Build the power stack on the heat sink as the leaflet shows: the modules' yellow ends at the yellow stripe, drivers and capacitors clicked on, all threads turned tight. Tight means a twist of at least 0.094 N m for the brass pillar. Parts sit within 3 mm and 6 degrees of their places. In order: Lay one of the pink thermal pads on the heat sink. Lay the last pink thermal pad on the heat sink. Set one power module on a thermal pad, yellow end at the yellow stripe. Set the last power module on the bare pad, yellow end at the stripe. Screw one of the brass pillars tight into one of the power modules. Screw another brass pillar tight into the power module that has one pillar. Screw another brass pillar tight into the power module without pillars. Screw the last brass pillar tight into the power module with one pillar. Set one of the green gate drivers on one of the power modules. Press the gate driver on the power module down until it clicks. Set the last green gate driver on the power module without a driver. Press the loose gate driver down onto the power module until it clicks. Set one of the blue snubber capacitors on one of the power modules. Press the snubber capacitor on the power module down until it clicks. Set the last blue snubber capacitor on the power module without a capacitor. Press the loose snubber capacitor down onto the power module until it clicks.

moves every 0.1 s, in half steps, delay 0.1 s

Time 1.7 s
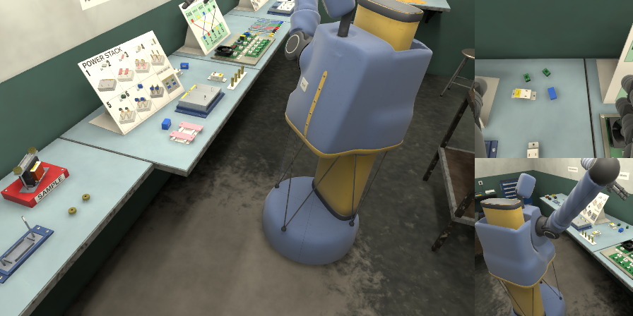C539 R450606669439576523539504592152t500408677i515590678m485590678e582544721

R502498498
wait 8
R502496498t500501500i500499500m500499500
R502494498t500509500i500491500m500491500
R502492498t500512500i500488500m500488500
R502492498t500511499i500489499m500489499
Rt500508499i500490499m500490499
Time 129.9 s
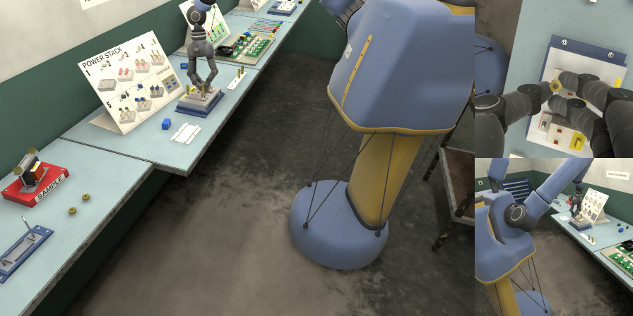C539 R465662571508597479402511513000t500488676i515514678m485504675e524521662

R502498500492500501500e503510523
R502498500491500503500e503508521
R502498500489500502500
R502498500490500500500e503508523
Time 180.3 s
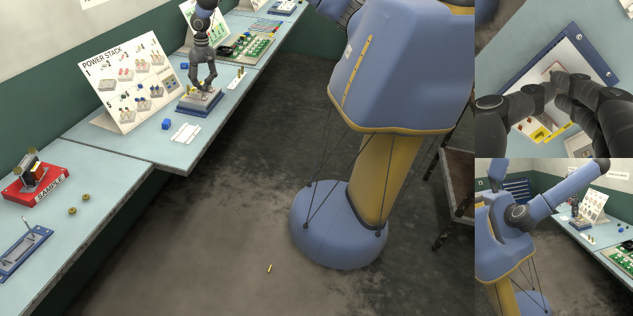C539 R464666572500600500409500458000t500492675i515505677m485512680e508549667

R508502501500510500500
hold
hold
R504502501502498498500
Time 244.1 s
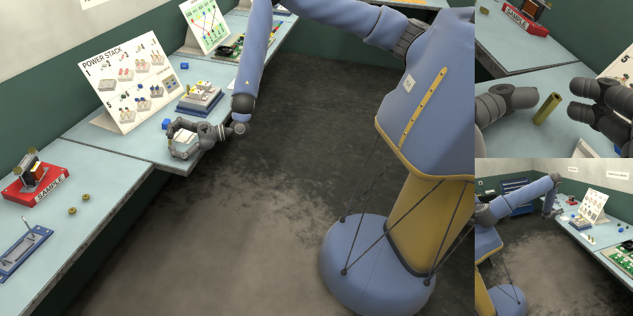C539 R438682492402514488482452586030t500473658i515525660m485526661e528572579

R528460502
R524442500498500500500
R514444498496500489500
R505464497496500477500e519552612
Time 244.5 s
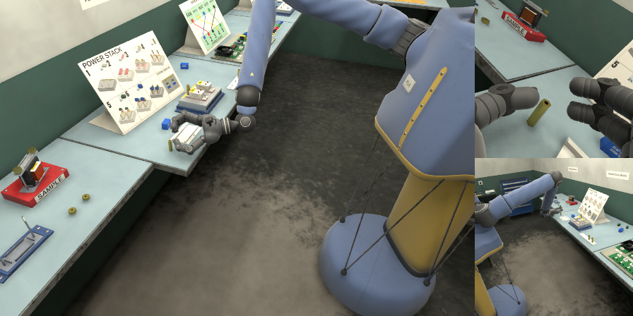C539 R443674492402515487482453586030t500473658i515525660m485526661e530568584

R498472502494502471500e517566600
R498472498493502468500
R498474498492504462500e510526540
R498478500491506454500e506498513
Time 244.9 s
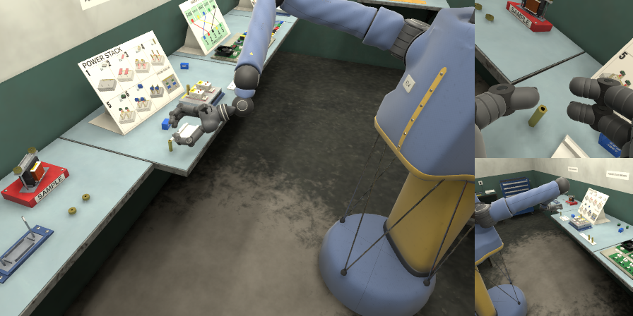C539 R442669493407535487474462589030t500473658i515525660m485526661e534580604

R496482499492508448500e501480492
R496486501491512442500
R494484501492514436500
R494482501492516434500
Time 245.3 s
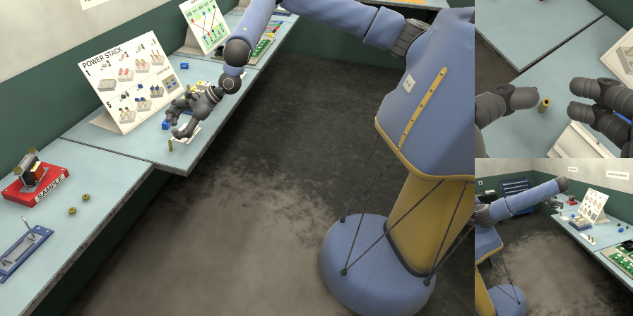C539 R442667493426566489468480593030t500473658i515525660m485526661e534577604

R492482499494516434500
R492486499498518437500e480476420
R492488497499516443500e481472412
R495488495501512458500e486472419
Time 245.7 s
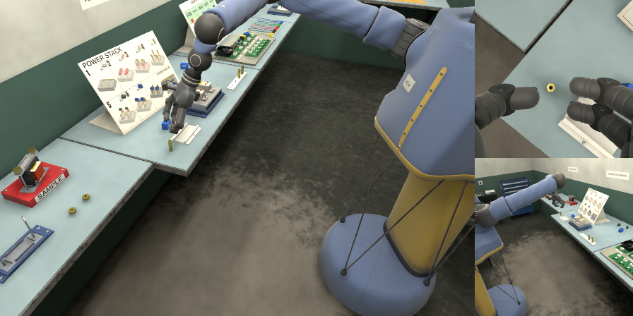C539 R441665494461592492475498597030t500473658i515525660m485526661e532572594

R498492498500508474500e493474440
R500494498500504488500
hold
R502498498502500500500
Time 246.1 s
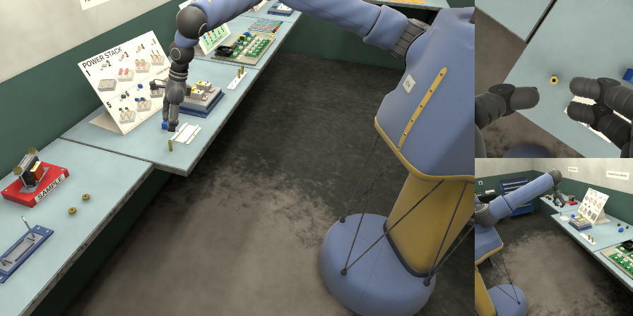C539 R441664494477597493479503598030t500473658i515525660m485526661e530566583

hold
Rt500499502i500502502m500501501
Rt500488511i500512511m500512510
Rt500466520i500535519m500535519
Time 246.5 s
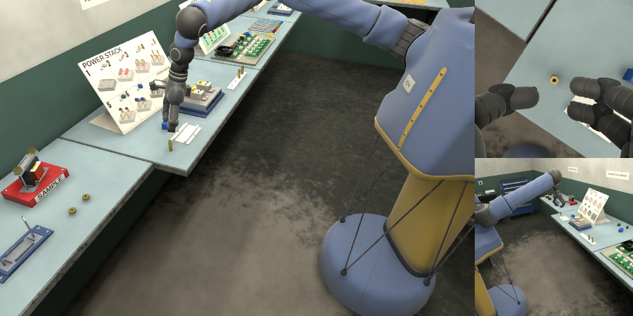C539 R441664493477597493479502598032t500472660i515527661m485527662e530566582

Rt500447516i500552516m500552516
Rt500451506i500545507m500545507
hold
R502496498t500487497i500514497m500514497
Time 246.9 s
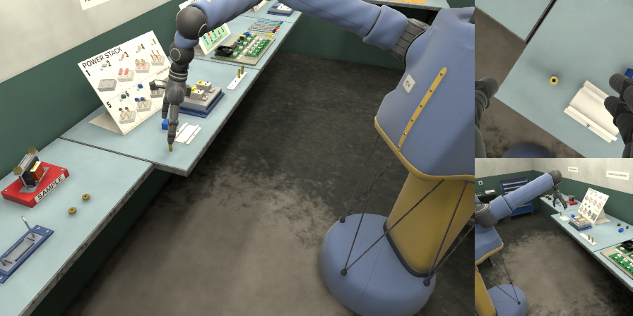C539 R441664493477597493479502598133t500421679i515576681m485576681e530566582

Ri500508498
Rm500505499
R502498498500500498500t500507500i500493500m500494500
R500504498501500492500t500513500i500488500m500488500e494498473
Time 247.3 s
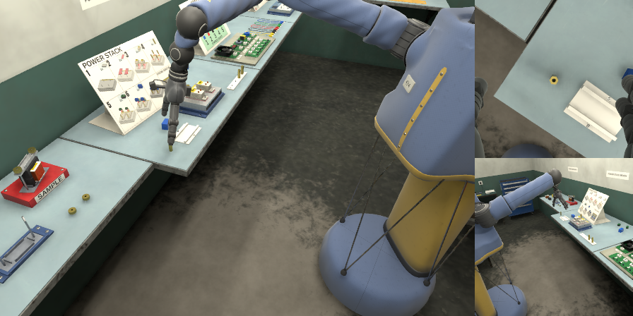C539 R441664493477597493479502598152t500409677i515590678m485590678e530566582

R500508498504500486500t500512500i500489500m500489500e493492452
R498508498506500485500t500509499i500490499m500490499e491494440
R501510496507500483500t500506500i500489500m500489500e490500434
R498512498505500483500t500505500i500489500m500489500e491502432
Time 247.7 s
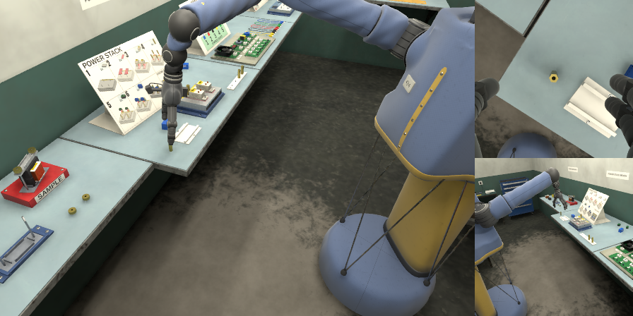C539 R440666493486599496479501598128t500424677i515574678m485574678e529564574

R500510498505500483500t500506500i500488500m500488500e491504428
R500508498504500485500t500507500i500488500m500489500e491506428
R501504496504500488500t500508500i500488500m500489500e494506438
R502502498503500494500t500508500i500488500m500488500
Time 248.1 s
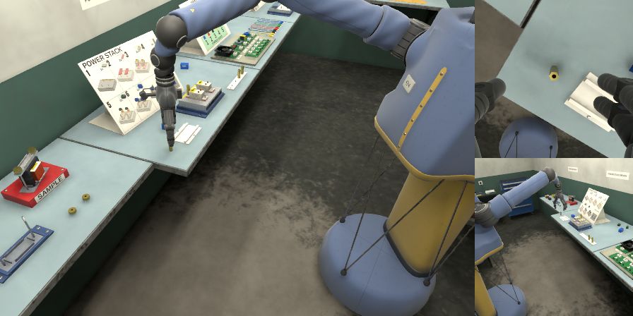C539 R440669493498600499479501598105t500432677i515559678m485560678e528563562

Rt500508500i500488500m500488500
Rt500509500i500488500m500488500
R502496498t500509500i500488500m500488500
Rt500509500i500488500m500488500
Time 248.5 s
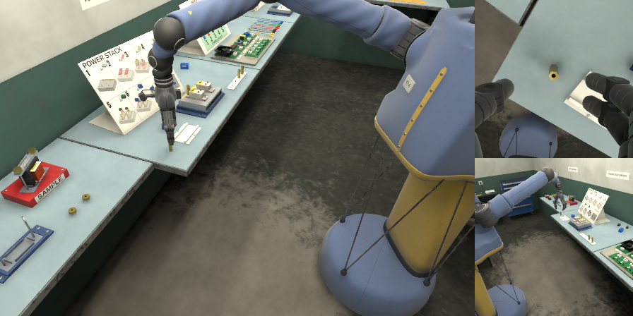C539 R440669493500600500480500598081t500442677i515545678m485546678e528563559

Rt500509500i500488500m500488500
Rt500511500i500488500m500488500
R505498497t500512500i500488500m500487500 B500499500
R505498495t500512500i500488500m500487500 B501498500
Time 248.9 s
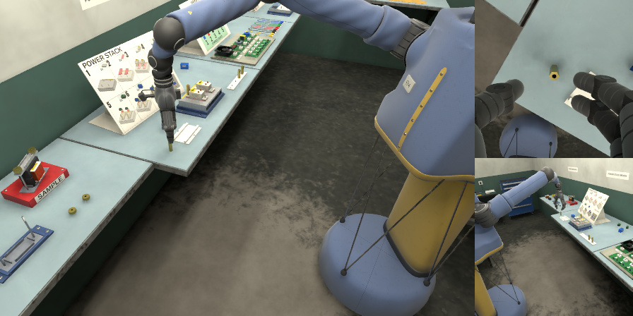C539 R440669493500600500479500598058t500453677i515532678m485533678e528563558

R505496493t500512500i500494500m500494500 B501497500
R506496491t500513500i500495500m500494500 B502496500
R508498489t500513500i500497500m500497500 B502495500
R508498489t500502500i500498500 B502495500
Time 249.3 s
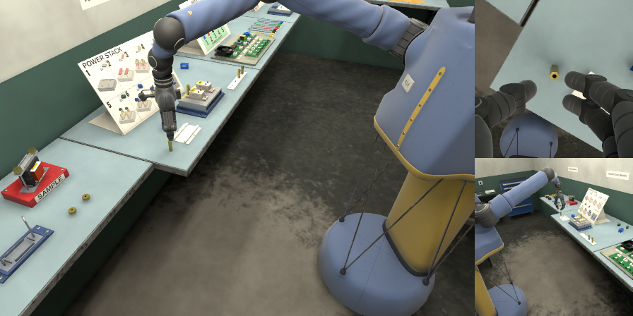C539 R440669493500600500479500598029t500470677i515521678m485521678e528563559

R508498487t500508497i500492497m500492497 B502494500
R511496483t500504500i500499500m500499500 B502493500
R511496483t500508497i500495498m500495498 B503492500
R511498483t500515494i500490496m500490496 B503491500
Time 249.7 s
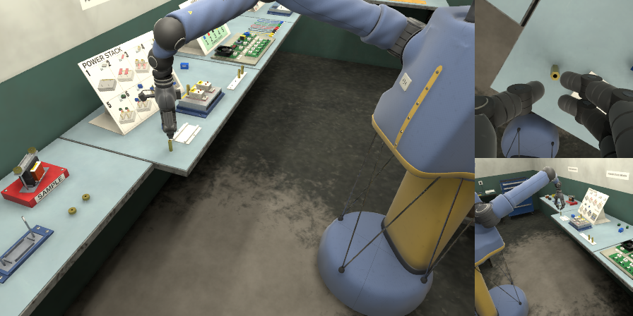C539 R440669493500600500480500598017t500478676i515517677m485517677e527563560

R511498481t500500501i500503501m500503501 B504491500
R513498480 B504490500
R514496478t500493504 B504489500
R514496478 B504489500
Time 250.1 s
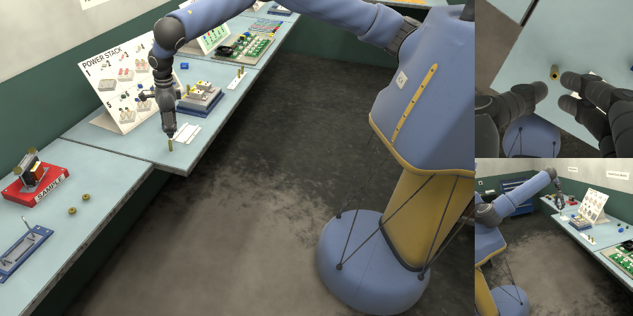C539 R440669493500600500479500598015t500480676i515518678m485517678e525563562

R514496478 B504489500
R514496476 B505488499
R514498474 B505486500
R514498474 B505486500
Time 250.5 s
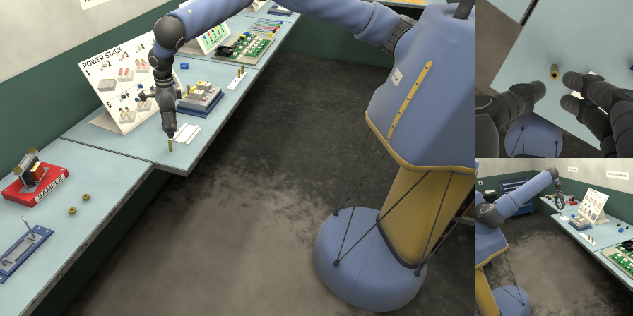C539 R440669493500600500480500598018t500479677i515519678m485519678e522563565

R517498470 B505486500
R517496470 B505486500
R517498470 B505485500
R519498469 B506484500
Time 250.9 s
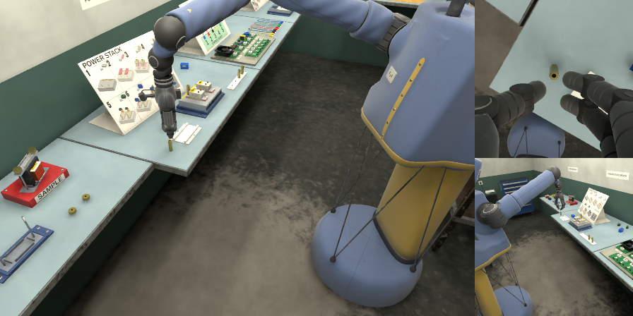C539 R440669493500600500480500598018t500479677i515519678m485519678e520563568

R519498471 B506484500
R517498468 B506484500
R517496466 B506484500
R517496466 B506483500
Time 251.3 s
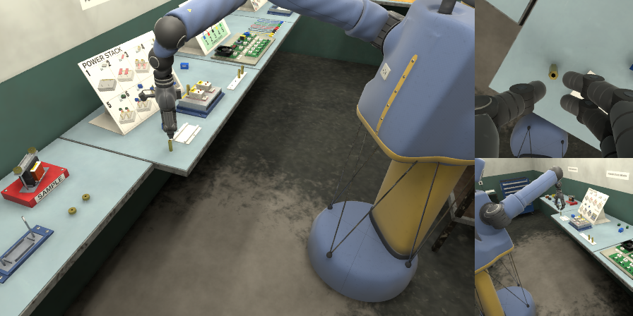C539 R440669493500600500480500598018t500479677i515519678m485519678e517563571

R517498468 B506483500
R519498469 B507483500
R519496467 B507483500
R520498465 B506483500
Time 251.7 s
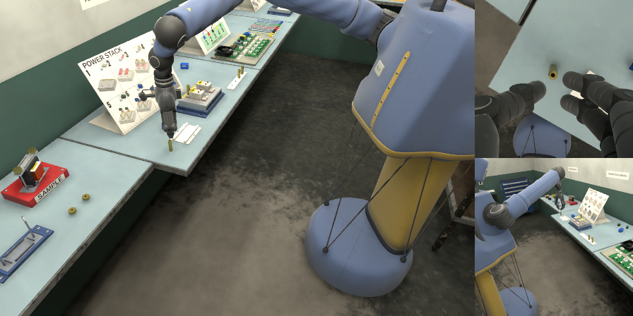C539 R440669494500600500480500598018t500479677i515519678m485519678e513563574

R519498467 B506483500
R519496469 B506483500
R517496468 B506483500
R517498466 B506483499
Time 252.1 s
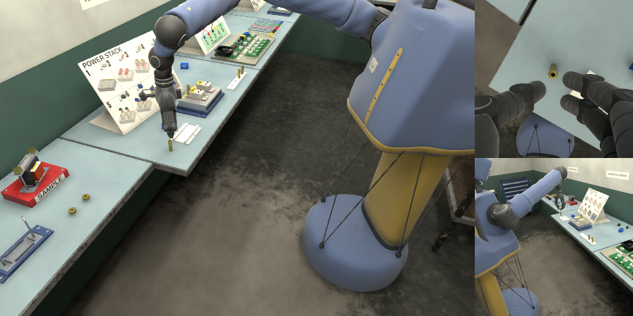C539 R441669494500600500480500598018t500479677i515519678m485519678e510563577

R519498467 B507483499
R517498468 B506484500
R517498468 B506484500
R519496467 B506484500
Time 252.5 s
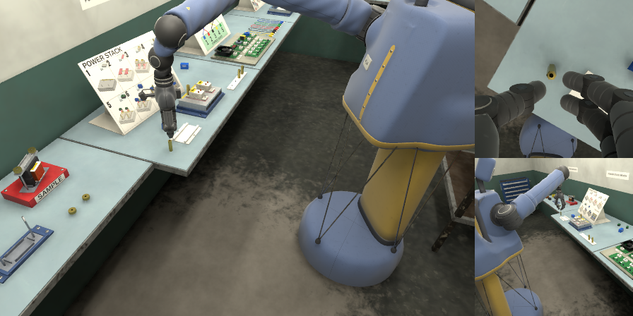C539 R440669494500600500480500598018t500479677i515519678m485519678e508563580

R519496469 B506484500
R517498470 B506485500
R517498470 B506485500
R515498472 B505486500
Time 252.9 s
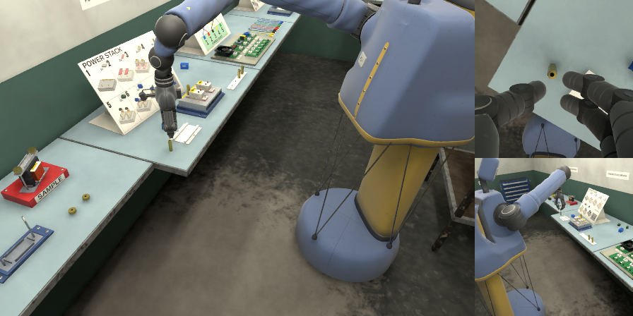C539 R440669494500600500480500598018t500479677i515519678m485519678e505564582

R515498472 B505486500
R516496474 B505487500
R514496476 B505487500
R514498476 B504487500
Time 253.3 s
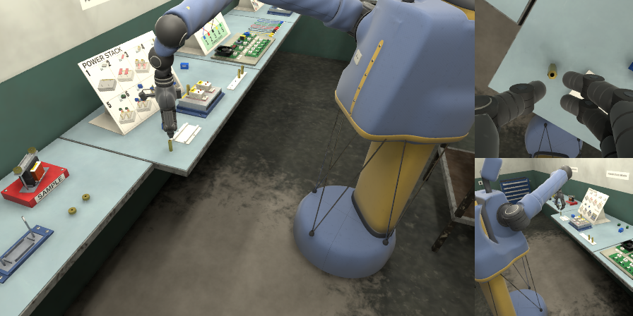C539 R440669494500600500480500598018t500479677i515519678m485519678e503564583

R514498476 B504488500
R514496478 B504489500
R511496480 B504490500
R511498480 B504490500
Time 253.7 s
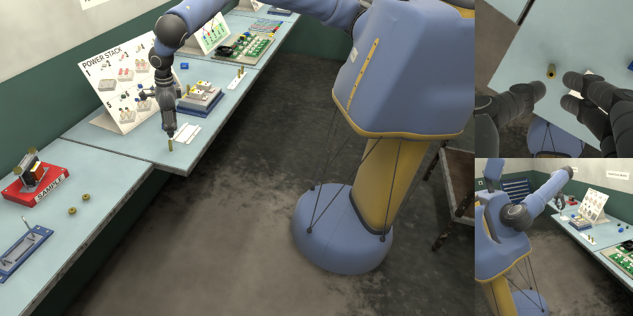C539 R440669494500600500480500598018t500479677i515519678m485519678e501564584

R511498481 B504491500
R511498483 B503492500
R510498485 B503492500
R510498485 B503493500
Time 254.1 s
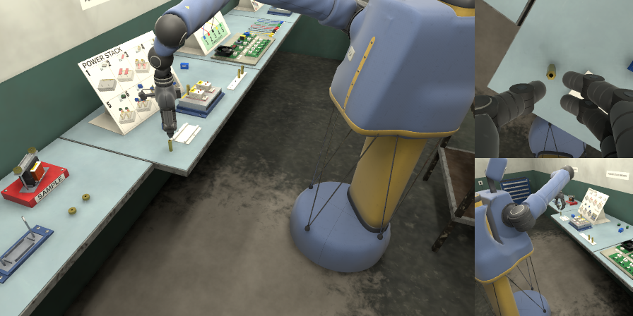C539 R440669494500600500480500598018t500479677i515519678m485519678e500564585

R508496487 B502494500
R506498489 B502495500
R507498491 B502496500
R505498493 B501496500
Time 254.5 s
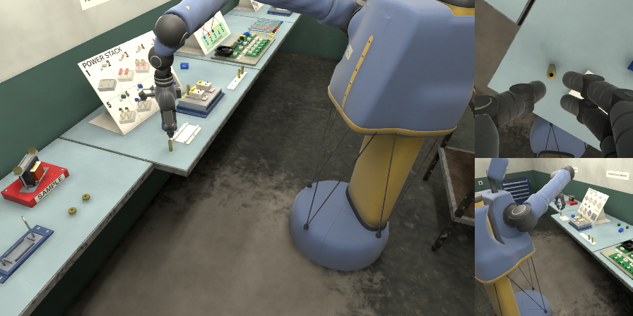C539 R440669494500600500480500598018t500479677i515519678m485519678e499565586

R505498495
R505496497 B501498500
hold
hold
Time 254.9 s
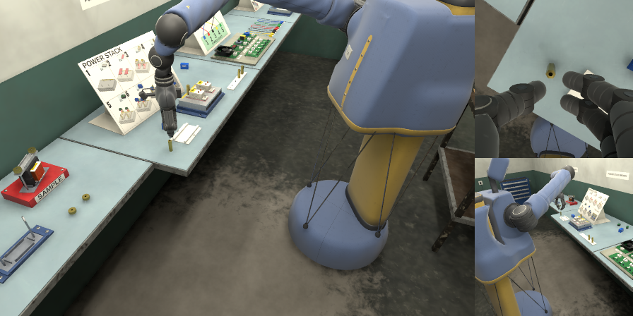C539 R440669494500600500480500598018t500479677i515519678m485519678e499565586

R502500498
hold
hold
hold
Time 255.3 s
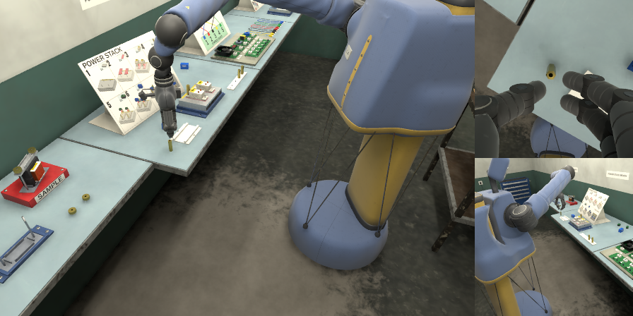C539 R440669494500600500480500598018t500479677i515519678m485519678e498565586

R505514495e502504484
R506530489e506502477
R506536489e506500473
R505532495500500500500e505500481
R502530500e500508486
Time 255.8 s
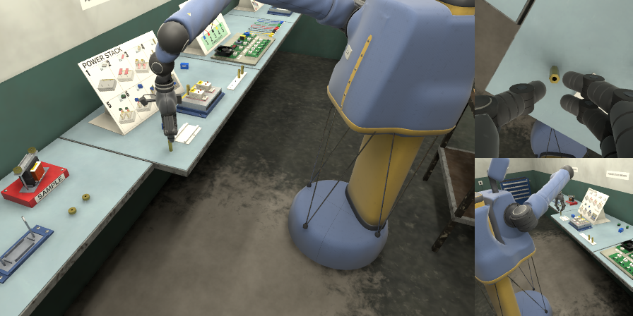C539 R441674493500600500480500598018t500479677i515519678m485519678e500564584

R502524500
R502514500
hold
hold
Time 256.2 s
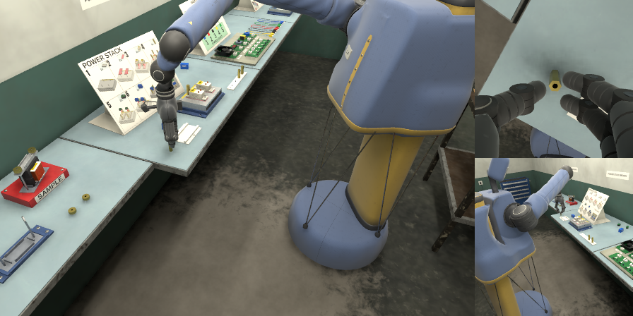C539 R441680493500600500480500598018t500479677i515519678m485519678e500565583

hold
R502498498t500505500i500495500m500495500
hold
Rt500505500i500495500m500495500
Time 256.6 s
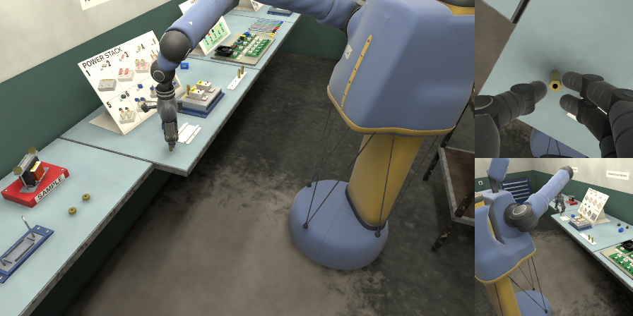C539 R441680493500600500480500598013t500482677i515517678m485517678e499565583

Rt500505500i500495500m500495500
Rt500505500i500495500m500495500
Rt500500499i500500499m500494500
Rt500502499i500497499m500499500
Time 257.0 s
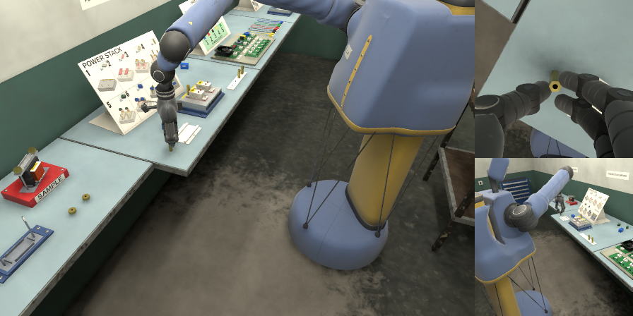C539 R441680493500600500480500598005t500486677i515514679m485511678e499565583

Rt500505498i500494498m500498499
Rt500509497i500492497m500496497
Rt500511496i500490496m500494497
R502486500
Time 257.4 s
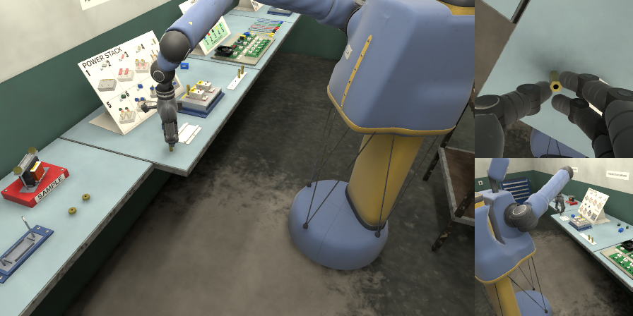C539 R441680493500600500480500598002t500487676i515514679m485508677e499565583

R502468500t500508497i500489496m500498499
R508446515500494500500
R518434541500486502500
R525430571502478502500
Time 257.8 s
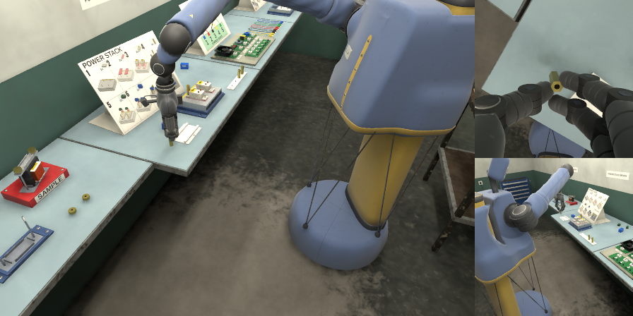C539 R441673495500600500477500597000t500488676i515515679m485504675e500561585

R534440594502470502500
R538452605502464502500
R537460611502462502500
R539464611502462502500
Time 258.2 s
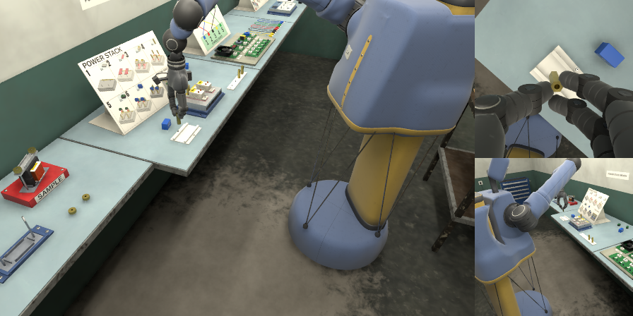C539 R448661515496600500456498590000t500488676i515515679m485504675e502547605

R541468614502462500500
R541472614504462501500
R541476614504462503500
R541480614504462503500e534464603
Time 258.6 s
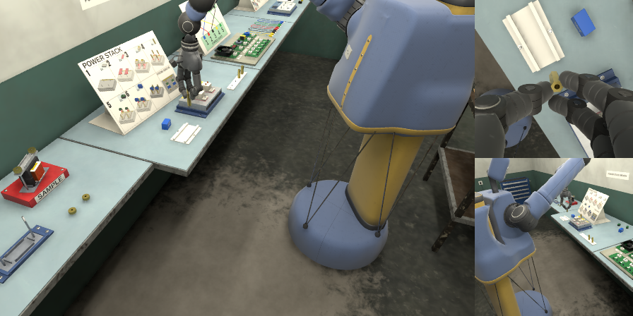C539 R456656538494600500433496575000t500488676i515515679m485504675e507537630

R540486616504462503500
R539496609504464501500
R537508601506466501500
R528520577504474501500
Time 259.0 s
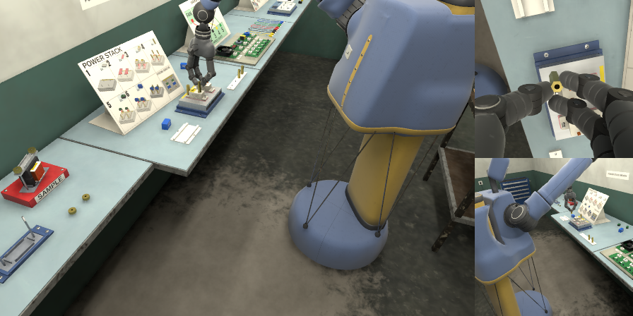C539 R463654560492600500418493557000t500488676i515515679m485504675e515530653

R517530543502486500500
R508528515502494498500
hold
R502500498
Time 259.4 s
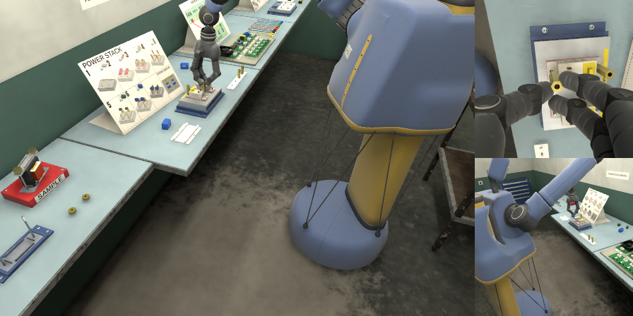C539 R467660571491600501411492545000t500488676i515515679m485504675e517532662

hold
hold
hold
R502498498500494500500t500507497i500488495
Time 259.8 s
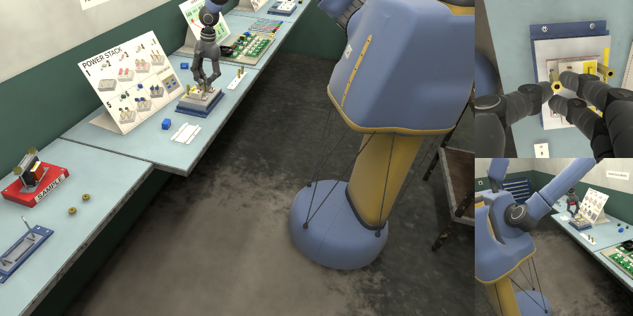C539 R467660571491600501411492545000t500488676i515515679m485504675e517532662

R502498498500488500500
R502496498500486500500e504496503
R502496498500486500500
R502496498500484500500
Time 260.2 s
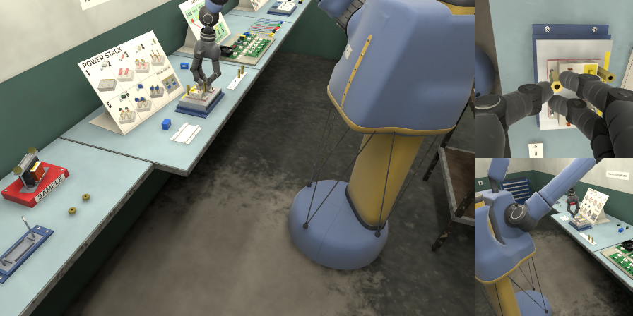C539 R467660571492600500408492538000t500488676i515515679m485504675e517531662

R502498500500484500500
R502498500500484500500
R504498499500484500500
R504498499500484500500
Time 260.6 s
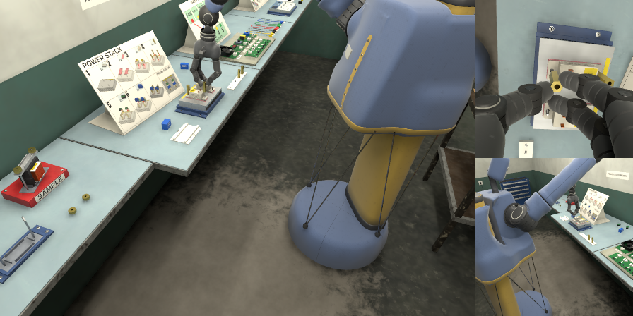C539 R467660571492600499404492527000t500488676i515515679m485504675e518530663

R502498500500486500500
R502508500500490500500
R502516498
R502514498
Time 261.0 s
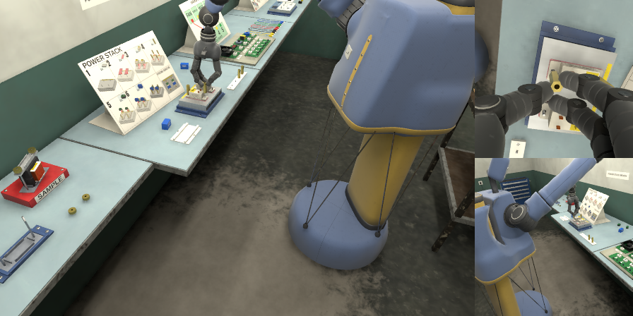C539 R467661572492600499402492519000t500488676i515515679m485504675e518531663

hold
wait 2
R502498498
R500504498
R500506498
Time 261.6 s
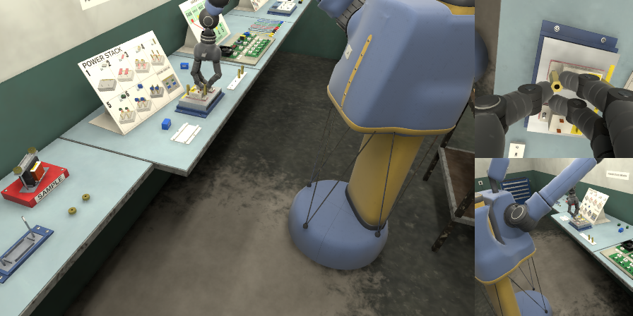C539 R467663572492600499402492519000t500488676i515515679m485504675e517532663

R502506498
R502506498
R502506498
R502506498
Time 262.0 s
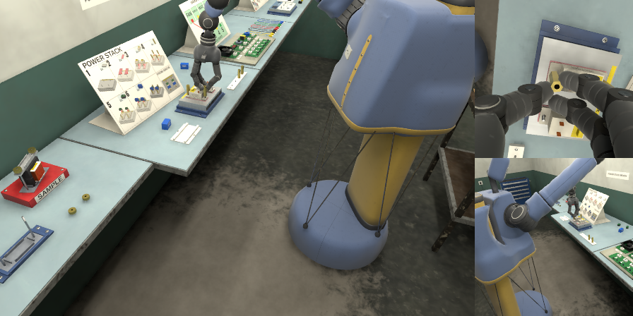C539 R467665572492600499402492519000t500488676i515515679m485504675e516533663

R502506498
R502504498
hold
hold
